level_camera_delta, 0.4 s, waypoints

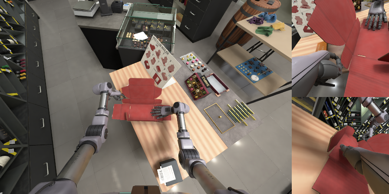R 151 872 209, -10 99 2, -99 -10 4, 30, tips 55 104 74, 30 143 97, 5 155 100, -20 145 97, -44 122 85. L -244 814 322, 0 94 -35, -72 -25 -65, 0, tips 32 -78 94, 26 -110 121, 5 -40 64, -11 -38 59, -27 -36 54. Base. Head 0 66. Camera 1729, 0 91 41, 100 0 0

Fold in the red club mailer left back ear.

R505512495497501490485i500499502m500470523r500499500l500499500 L494495444502501500500t501500501i500500500m500500500r500500500l500500500 B500500500 E500500
